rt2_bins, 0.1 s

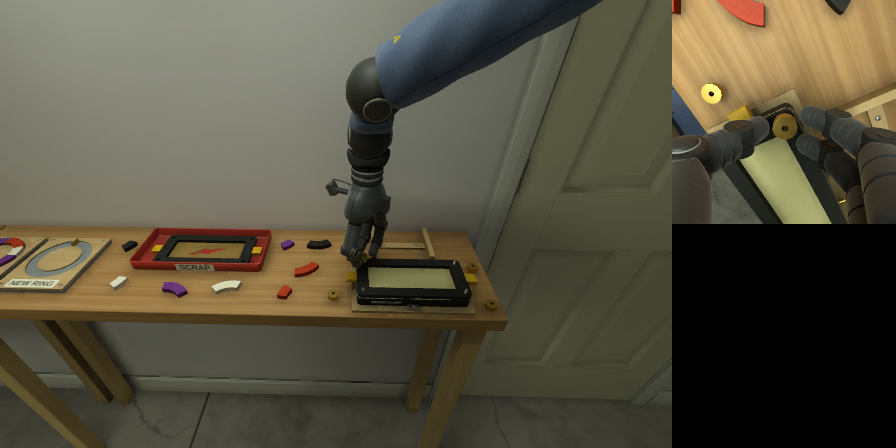R 691 -38 950, -1 1 -100, 87 -49 -1, 28, tips 0 -26 176, 15 24 178, -15 24 178. Base. Head 2 35. Camera 144 -1 1413, 82 3 -58, 3 -100 0

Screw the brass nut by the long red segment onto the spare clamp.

0 128 128 128 128 128 128 222 128 128 128 128 128 128 128 128 128 128 128 128 128 128
